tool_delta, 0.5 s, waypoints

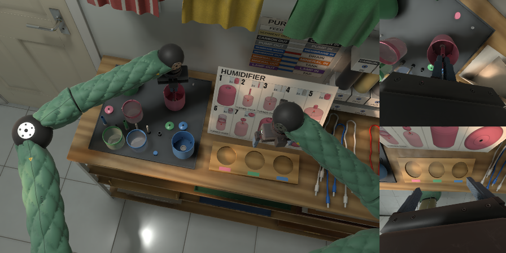R 284 1132 425, 0 100 0, 100 0 7, 110. L -60 1197 674, 0 100 -1, 100 0 8, 6. Base. Camera 1330, 0 92 39, 100 0 0

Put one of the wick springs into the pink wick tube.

R500500500 L500501509500500500494 B500500500
